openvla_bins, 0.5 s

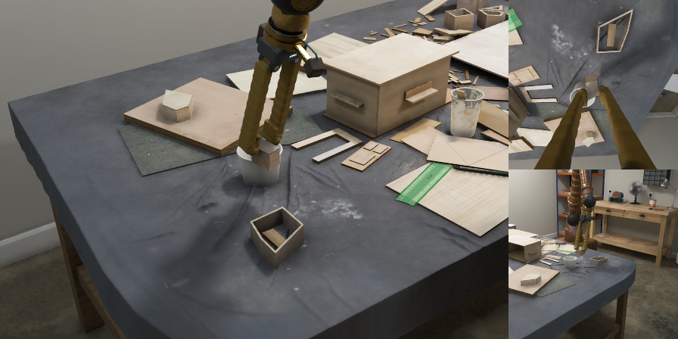R 12 -59 1214, -17 70 70, -76 36 -54, 32. Camera 1470, -5 -86 -51

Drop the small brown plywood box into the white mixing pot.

121 104 175 126 106 116 35
